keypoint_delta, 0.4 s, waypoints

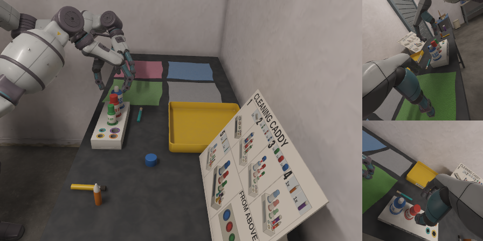R -222 446 911, 1 100 1, 100 -1 2, 59, tips 22 18 153, 30 98 154, 6 98 154. L -236 514 1189, 15 97 -22, -50 26 82, 119, tips 21 14 152, 30 -130 154, 6 -130 154. Base. Camera 611, 3 54 84, 100 -6 0

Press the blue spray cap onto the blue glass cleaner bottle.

R531485457495500500504500500t500500500i500500500m500500500 L500501500 B500500500
